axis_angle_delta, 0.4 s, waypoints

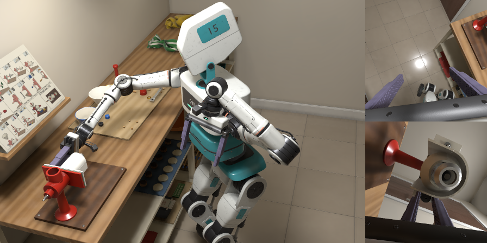R 771 -49 175, 71 71 0, -17 17 97, 31. L 297 345 323, 30 0 -96, 48 -86 15, 128. Base. Camera 809 1389 1264, -33 -76 -56, -89 44 -7

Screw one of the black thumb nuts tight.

right position: 0.0 -0.1 0.0; rotation: -0.71 -0.70 0.01 45.6
left position: 0.0 0.0 0.0
base: 0.0 0.0 0.0
